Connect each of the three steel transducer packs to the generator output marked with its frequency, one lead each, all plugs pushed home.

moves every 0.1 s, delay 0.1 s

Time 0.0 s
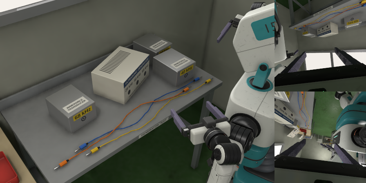C540 R612681548439540431576504435128e687720591 L549683446475521595403504474128e556742368

hold
B505500494
B518500479
B533499462
R498501503 B544498451
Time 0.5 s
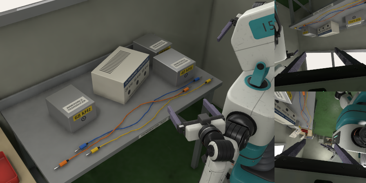C540 R612680552436540434573504432128e688720592 L545682452479521596402503478128e551742372

L499500503 B545498449
L500500501 B538498457
B524499473
hold
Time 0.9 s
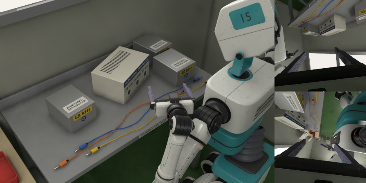C540 R609681567428540443563504422128e691721595 L529683478493521597400504492128e524742397

hold
hold
R499500500 L500500500
hold
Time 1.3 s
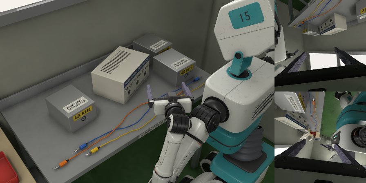C540 R610680567427540444563504422128e692720595 L529683478494521598400504493128e522742400

hold
hold
hold
R496501502501499500500 L493505503
R491502504503497500494 L486511506
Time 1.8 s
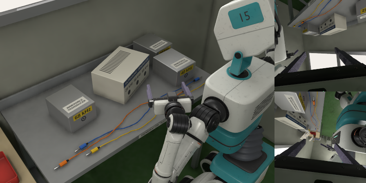C540 R610681567428540444563504422128e692720595 L529683478494521598400503493128e522742400

R484503507506495500500 L478518509
R480504510508494500481 L471524512500500500496
R477506513509493499500 L465528514
R475507514510492499481 L462530515500499500490
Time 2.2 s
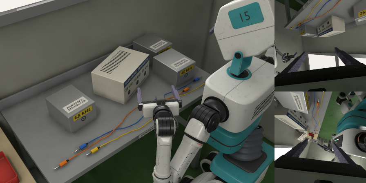C540 R602682570433546442569511428109e692713597 L518692483494521598400504494128e527750404

R473508513511491500500 L460531515
R473509512512491500482 L459531515500499500492
R474509512512491499500 L459532515
R476509513512491499482e465491509 L459532515499499500489
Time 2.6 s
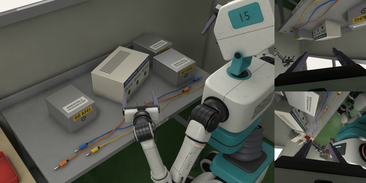C540 R591686576442557442579521442074e673710605 L500705490495520598400504494110e534759409

R476510513512491499500e475484506 L457531514
R477510512511491499483e481481504 L457531513499499501485
R477510512511491499500e481482503 L456531511
R478510512512491500486e480483502 L456530510500499500482
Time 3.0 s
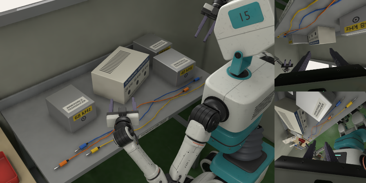C540 R580690582452568444587528459039e660704608 L482719496495521598400503494084e534761413

R478510512512490500500e479483501 L456529509498499501500e495500505
R478509512512490500488e480482500 L458527507495501502488e478488501
R479510512512491499500e482482498 L464524503489503504500
R479510512512491499495e483483497 L470519500485504506493
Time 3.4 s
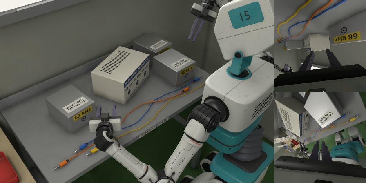C540 R570695587461578451592533479013e650696609 L464732500497526597400502496054e527758416

R480510511512491500500e482483497 L477514497484505507500
R480510512512491500495e484484496 L481512495484506507497
R480511512512491500500e484484495 L485511494483506507500
R480511512512491499500e483484494 L487509493483505507500
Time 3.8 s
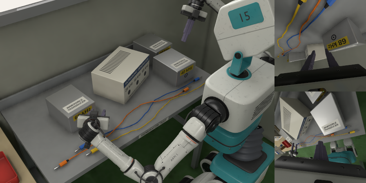C540 R561699592468586460594534499000e642688607 L454739498502548588401491507044e514746414

R481510512511491499500e484484493 L489507492484505507500
R481510512512491500500e485484493 L491506491484506507500
R482511512512490500500 L492505491484506507500
R482511511512490500500 L493504490484506507500
